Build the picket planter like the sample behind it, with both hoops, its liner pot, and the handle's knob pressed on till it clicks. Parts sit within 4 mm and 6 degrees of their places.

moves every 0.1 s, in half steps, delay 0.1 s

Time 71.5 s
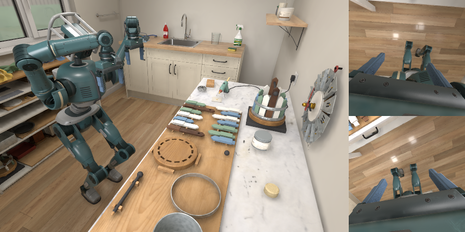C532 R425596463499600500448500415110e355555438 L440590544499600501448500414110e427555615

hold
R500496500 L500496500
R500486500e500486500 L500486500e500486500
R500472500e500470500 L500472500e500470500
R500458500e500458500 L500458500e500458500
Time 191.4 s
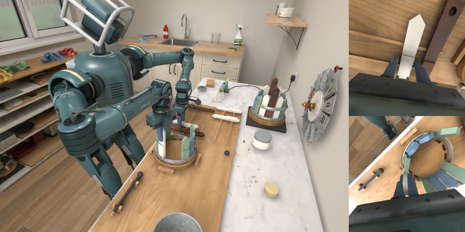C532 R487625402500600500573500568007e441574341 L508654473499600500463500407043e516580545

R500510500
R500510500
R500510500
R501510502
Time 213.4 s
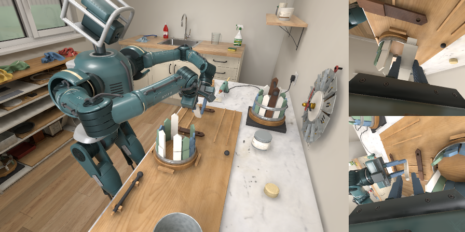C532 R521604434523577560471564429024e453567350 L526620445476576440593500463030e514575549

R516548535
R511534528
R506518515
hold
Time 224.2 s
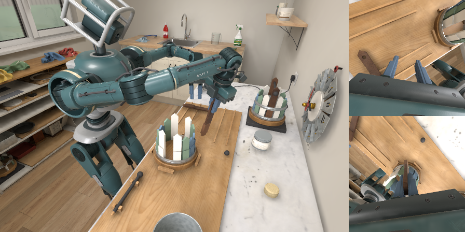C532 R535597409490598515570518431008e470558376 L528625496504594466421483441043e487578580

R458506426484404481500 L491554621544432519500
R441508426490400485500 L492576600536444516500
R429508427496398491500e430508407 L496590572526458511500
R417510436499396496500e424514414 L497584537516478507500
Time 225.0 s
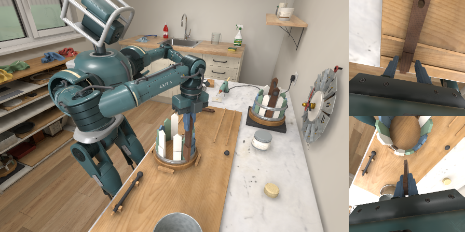C532 R506601386500600501576500565008e442562344 L527649522500600500463500407043e484581582

R424514536500422500500e471512481
R460520546501450502500
R492526550501478502500
R506534536501494502500
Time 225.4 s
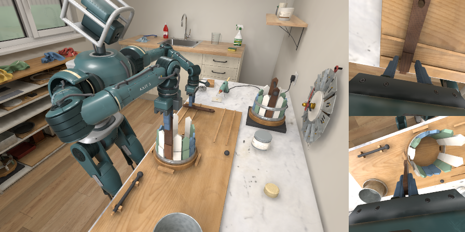C532 R493604393500600501538500593008e440564342 L527649522499600500463500407043e484582582

R504538516
R501526504
R500510500
hold
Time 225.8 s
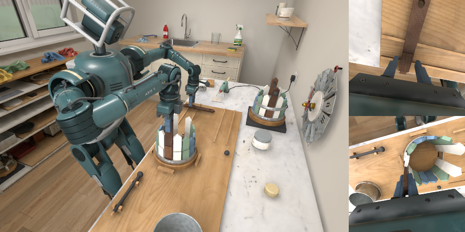C532 R494610397499600501537500593008e442567343 L527649522499600500463500407043e484581582

hold
hold
R500500500 L500504500
R500504500 L500508500
R500506500 L500512500
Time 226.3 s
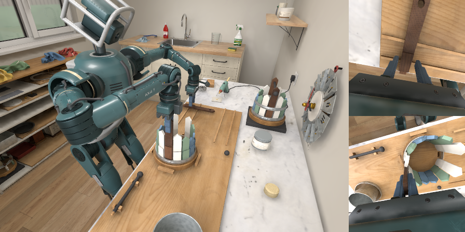C532 R494611397499600501537500593008e442567343 L527650522499600500463500407043e484582582

R500508500 L500510500
R500508500 L500510500
R500510500 L500510500
R500510500 L500510500
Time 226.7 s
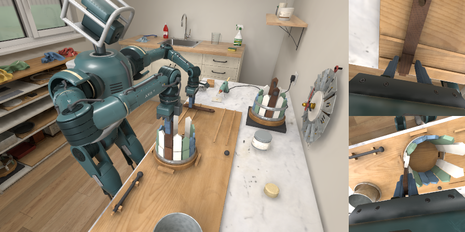C532 R494612397499600501537500593008e442568343 L527652522499600500463500407043e484582582

R500508500 L503510501
R500508500 L503510501
R501510502 L500510500
R501510502 L500506500
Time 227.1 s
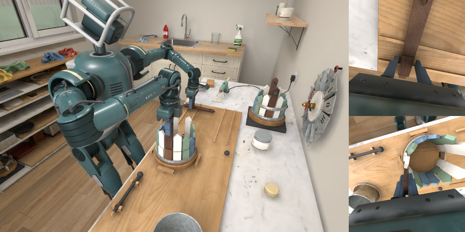C532 R494614397499600501537500593008e442568342 L527654522499600500463500407043e485582582

R501510502 L500502500
hold
R498502501
hold
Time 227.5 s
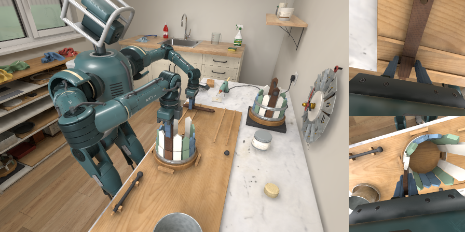C532 R494616397499600500537500593008e442569342 L527655522499600500463500407043e485582582

R500500500500498500510 L500500500500498500478
R500500500500498500507
L500500500500500500500
R500500500
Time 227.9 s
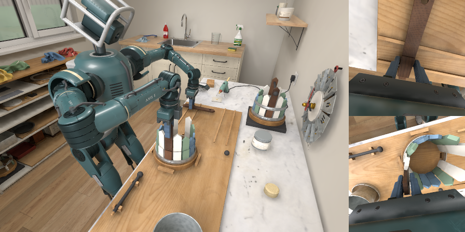C532 R494616397499600500536500593015e442569342 L527655522499600500464500407031e485582582

hold
hold
hold
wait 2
R500474500500500500509 L501474497
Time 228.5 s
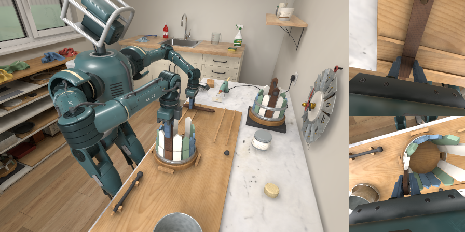C532 R494616397499600500536500593015e442569342 L527655522499600500463500407030e485582582

R500444500500502500500e500470506 L501450491497506499500
R501414502502508499500e500454511 L506434466484526493500
R504398505504520500500e501450514 L511432434472548487500
R512408515511548502500e507458517 L514436409463562482500
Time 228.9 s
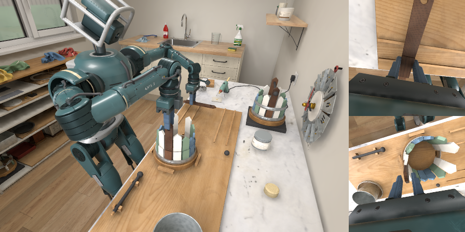C532 R494600398500600502542498591024e442561344 L528642515503599489447492415030e484581582

R519430522519578504500e506468515 L513442396459568482500
R525446525521594505500e502474512 L510448387457570482500
R525454527522598507500e499476509 L504452378457570482500
R525460527523598508500e498478507 L499458371456568481500
